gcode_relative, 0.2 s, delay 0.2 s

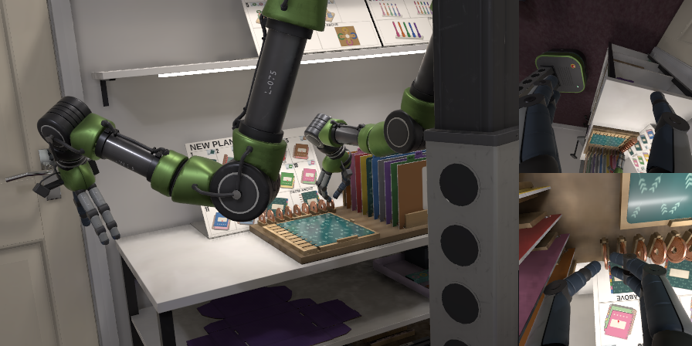R 633 -351 855, 32 -5 -95, 24 97 3, 13, tips 0 -15 146, 12 14 147, -12 14 147. L 493 439 982, -2 -21 -98, 100 -7 -1, 126, tips 0 75 145, 12 -74 147, -12 -74 147. Base. Camera -581 830 1295, 78 -59 -21, -61 -79 -8

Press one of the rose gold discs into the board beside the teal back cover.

T1 G91 G1 X-0.1 Y-0.3 Z-1.2 A0.0 B0.0 C0.0 S12.6
T2 G91 G1 X-0.2 Y-0.2 Z-22.4
